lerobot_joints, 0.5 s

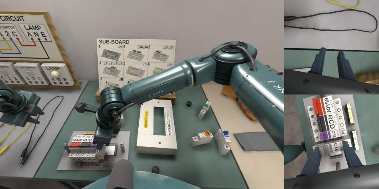R joints 91 8 -106 105 -99 55 16, 357 106 108, 5 34 -94, 99 -13 0, 46. L joints 91 71 -103 111 -113 68 -57, 476 363 123, 34 11 -94, 92 -24 30, 27. Torso joints 457. Base. Head -7 43. Camera 112 -10 540, 73 -9 -68, -13 -99 0
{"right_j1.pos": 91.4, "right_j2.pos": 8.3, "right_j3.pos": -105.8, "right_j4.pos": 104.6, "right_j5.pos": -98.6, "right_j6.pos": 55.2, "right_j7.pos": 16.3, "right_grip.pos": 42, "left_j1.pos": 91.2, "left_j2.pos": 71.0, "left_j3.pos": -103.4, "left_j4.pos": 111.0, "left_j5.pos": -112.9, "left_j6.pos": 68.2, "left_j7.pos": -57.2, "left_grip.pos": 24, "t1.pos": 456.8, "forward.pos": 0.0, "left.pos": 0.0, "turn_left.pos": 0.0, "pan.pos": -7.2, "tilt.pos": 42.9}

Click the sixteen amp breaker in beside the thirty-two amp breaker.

{"right_j1.pos": 89.8, "right_j2.pos": 6.7, "right_j3.pos": -106.6, "right_j4.pos": 102.4, "right_j5.pos": -99.9, "right_j6.pos": 54.3, "right_j7.pos": 16.3, "right_grip.pos": 33, "left_j1.pos": 91.2, "left_j2.pos": 71.0, "left_j3.pos": -103.4, "left_j4.pos": 111.1, "left_j5.pos": -112.9, "left_j6.pos": 68.3, "left_j7.pos": -57.1, "left_grip.pos": 24, "t1.pos": 456.8, "forward.pos": 0.0, "left.pos": 0.0, "turn_left.pos": 0.0, "pan.pos": -7.3, "tilt.pos": 42.9}
